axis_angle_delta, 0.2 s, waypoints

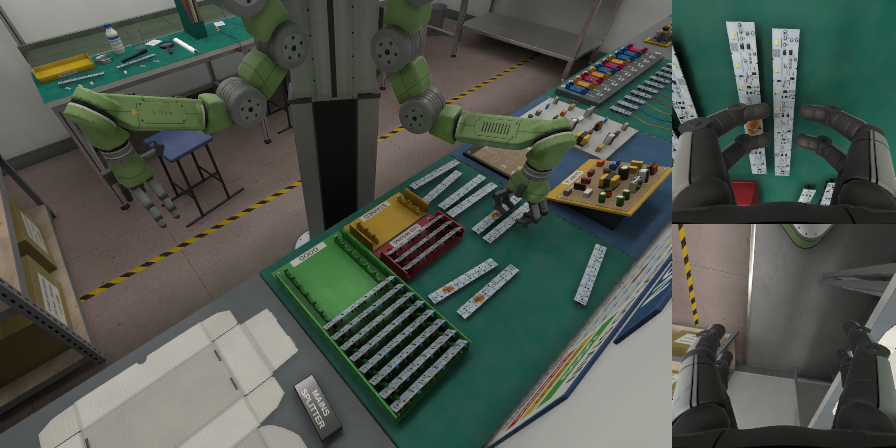R 277 -475 153, 0 0 -100, 67 74 0, 126, tips 18 -74 147, 18 74 147, -18 74 147, -18 -74 147. L 287 462 19, 0 0 -100, 82 57 0, 28, tips 18 22 130, 18 -22 131, -18 -22 131, -18 22 131. Base. Camera 914 -38 736, -67 1 -74, 7 100 -4

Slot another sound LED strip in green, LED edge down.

right position: 0.0 0.0 0.0; rotation: 0.89 0.45 -0.01 0.1
left position: 0.0 -0.2 -1.6; rotation: 0.78 -0.54 0.30 0.1; thumb: 0.0 -0.1 0.0; index: 0.0 0.0 0.0; middle: 0.0 0.0 0.0; ring: 0.0 -0.1 0.0
base: 0.0 0.0 0.0
